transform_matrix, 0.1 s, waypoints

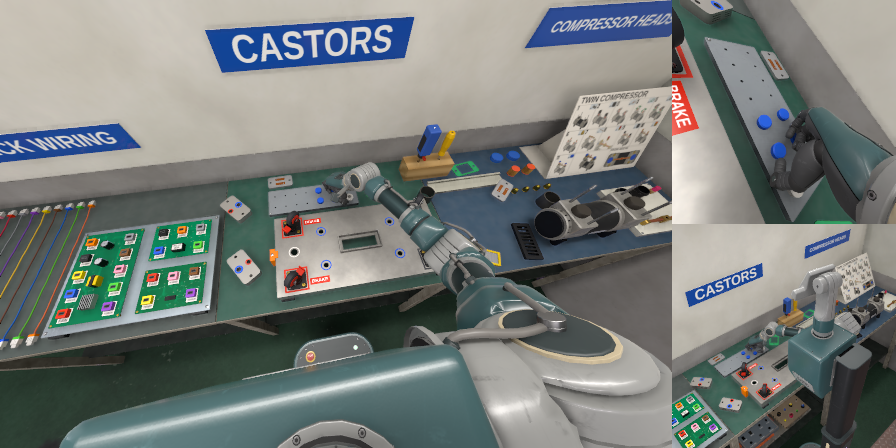R 632 -93 25, 2 2 -100, 83 56 3, 21, tips 16 22 106, 17 72 108, 6 44 74, -10 40 66, -21 39 60. Base. Head -10 60. Camera 129 -5 717, 49 -9 -87, -17 -98 1
matrix: -0.564 0.825 0.023 0.632 0.826 0.564 0.016 -0.093 0.000 0.028 -1.000 0.025; gripper: 0.021; thumb: 0.016 0.022 0.106; index: 0.017 0.072 0.108; middle: 0.006 0.044 0.074; ring: -0.010 0.040 0.066; little: -0.021 0.039 0.060
base: 0.000 0.000 0.000
head: -0.175 1.046

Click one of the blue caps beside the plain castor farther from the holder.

matrix: -0.565 0.825 0.025 0.632 0.825 0.564 0.016 -0.093 -0.001 0.029 -1.000 0.009; thumb: 0.017 0.022 0.106; index: 0.016 0.072 0.108; middle: 0.006 0.044 0.075; ring: -0.010 0.041 0.066; little: -0.022 0.039 0.059
head: -0.173 1.045
